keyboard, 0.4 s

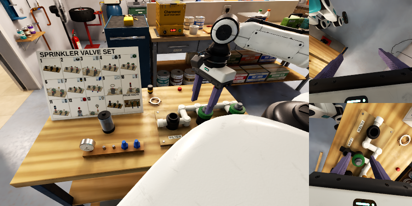R 177 354 389, 0 100 1, -45 -1 89, 68. L -494 150 -244, 0 100 0, -64 0 -77, 128. Base. Head -50 42. Camera 488, 0 67 74, 100 0 0

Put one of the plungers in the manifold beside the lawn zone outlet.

R> a89 r2 s31 q38
